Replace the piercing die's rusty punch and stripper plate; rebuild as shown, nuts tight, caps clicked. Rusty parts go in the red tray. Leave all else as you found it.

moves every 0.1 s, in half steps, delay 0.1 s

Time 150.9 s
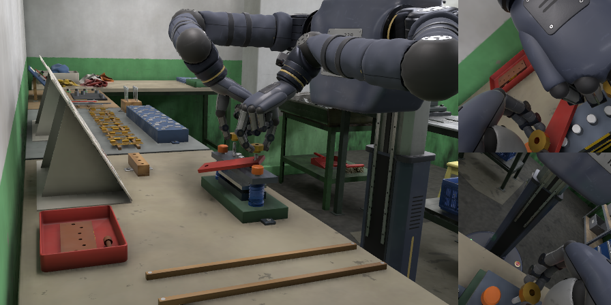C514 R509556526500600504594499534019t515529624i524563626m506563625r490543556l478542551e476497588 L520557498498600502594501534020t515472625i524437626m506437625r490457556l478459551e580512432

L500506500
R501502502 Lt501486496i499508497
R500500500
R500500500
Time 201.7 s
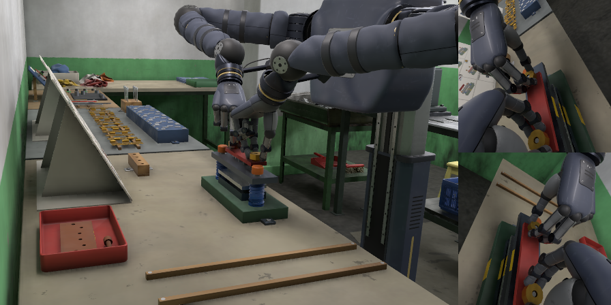C514 R510561526500600499505499400017t510531623i523560624m505564625r490542556l478542551e475492621 L520561498499600500555500417016t519469624i525437625m506437625r489457556l478458551e593499428

hold
R493500500501532502500t518535483i497484493
R493500500501554502500
R493500500500540500500
hold
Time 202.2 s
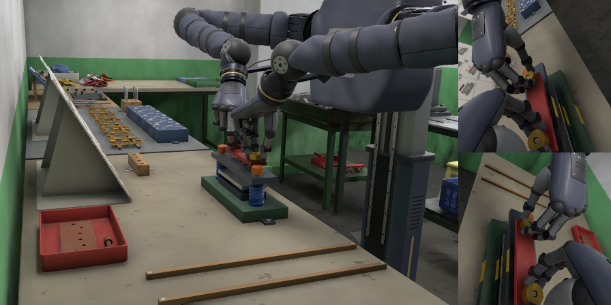C514 R510561526500600500487500401017t510531623i524560624m505565625r490542556l478542551e474495620 L520561498499600500555501417016t519468624i525437625m506437625r489457556l478458551e593499428

hold
R491500501501506502500t519536483
Li496516494
hold
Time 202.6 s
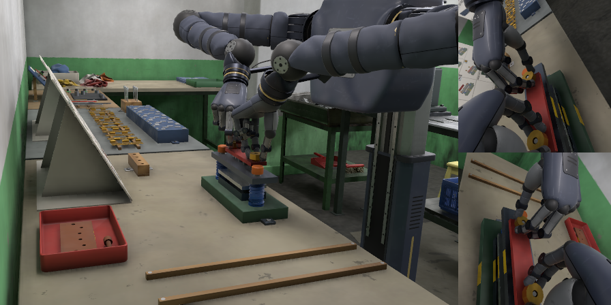C514 R510561526501600500481500402017t510531623i524560624m506565625r490542556l478542551e474496619 L521561498499600500555500417016t517468624i525439625m506436626r489457556l478458551e593499428

Rt515528489i497488495m500484492 Lt496475490i497511496m500515494
Rt506510498i499496499m500494498 Lt497491497i500504499m500505498
R491502501t500499500i500501500m500501500 L494502499t500501500i501499500m500499500
Rt500498500i500502500m499502500 Lt499502500i500498500m500498500
Rt501497500i499504500m500503500 Lt499503500i500497500m500497500
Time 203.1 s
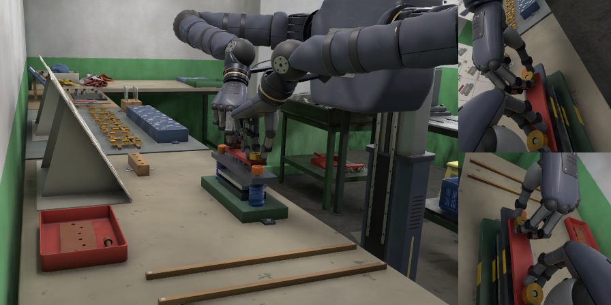C514 R510561526501600500480500402019t509530623i525561624m506566625r490542556l478542551e474496619 L521561498499600500555500416018t518470624i526438625m506435626r489457556l478458551e593499428

Rt501496500i499504500m500503500 Lt498504500i500496500m500496500
R493498500t503488500i500513500m500510500r500500503l501498502 L497498499t498512500i500487500m500489500r500500503l501502502
R498478501t504490501i499515501m500507500r500499504l501497503 L500478500t497514500i499488500m500491500r500501503l500501503
R501454502t504493501i499510501r500500505l500498506 L503454498t498509500i498492500m500495499r500502507l501502506
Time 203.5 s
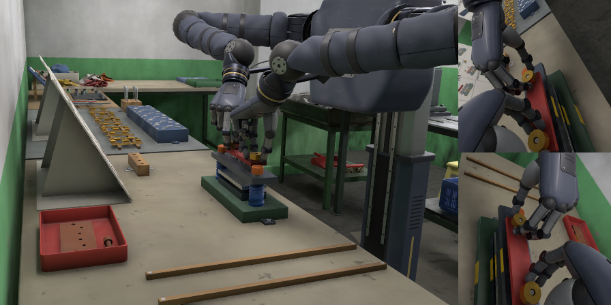C514 R509561526500600500479500402031t510524624i524568625m506572625r490542557l478541552e474496619 L520561498500600500554500416031t517476624i526431625m506429626r490458556l478459551e592499428

R498444508i499502501r500500504 L506442491t499502500r500501503
R493442517i500498500r500500503l500500503e507458532 L508440480i499500500r500500502l500500502
R482442537r500500502l501500502e516458555 L513442462r500500502l500500502
R473442555t501501500r500500502 L519444443
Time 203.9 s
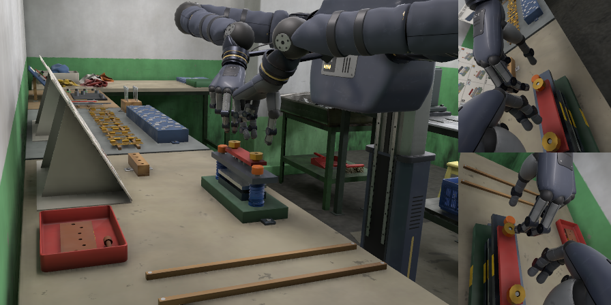C514 R508549528500600500479500402045t514517624i523577626m506576625r490542563l478539557e475489623 L521549496499600500554500416045t515484624i524424625m506424625r490459562l478461557e596495427

R472444565l500500502 L522444434r500500502
R472448565m501500500r500499501l500500501 L522448434r500500502l501500501
R475460551r500499501 L519460446l501500501
R482472534 L513472462
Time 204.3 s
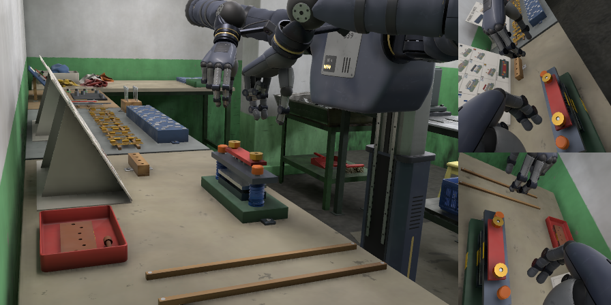C514 R502537541500600499479499402044t515517624i523576626m506576625r490542565l478539559e482484642 L525537482499600500554501416045t515483624i524424625m506424625r490459564l478461559e608493426

R490486517r500499501 L505486479r500501501
Le501488502
L497500499
R500500500
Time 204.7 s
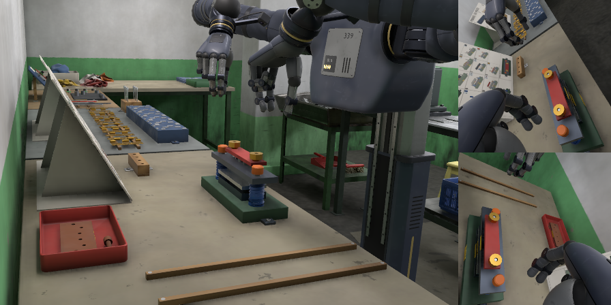C514 R499533546500600500479500402044t515517624i523576626m507576625r490540566l479539559e485484649 L527533477499600500554500416045t515483624i524424625m506424625r490460566l479461559e611492427

hold
hold
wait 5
L502500499
hold
